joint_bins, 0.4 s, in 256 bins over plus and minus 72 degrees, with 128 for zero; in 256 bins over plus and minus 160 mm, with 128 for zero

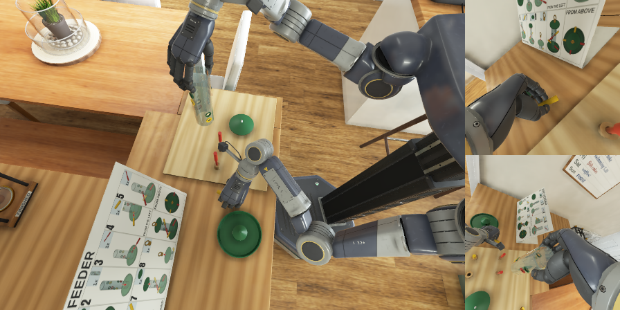R joints 33 102 -48 55 91 -98 -21, 589 -197 406, -1 0 -100, 67 75 -1, 50, tips 15 13 125, 21 78 125, 4 78 125, -12 71 122, -28 72 109. L joints -10 49 -53 71 -1 -109 110, 541 -2 38, 15 -10 -98, -54 -84 0, 9, tips 15 -36 124, 21 -59 125, 4 -60 125, -12 -54 121, -28 -56 109. Torso joints 572. Base. Camera 560 207 829, -7 -42 -91, -99 10 3

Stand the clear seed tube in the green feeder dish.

126 122 121 149 125 137 152 93 128 128 128 128 128 128 128 128 128 128 128 128 128 128 128 152 126 119 160 129 122 106 0 128 128 128 128 128 128 128 128 128 128 128 128 128 128 128 128 128 128 128
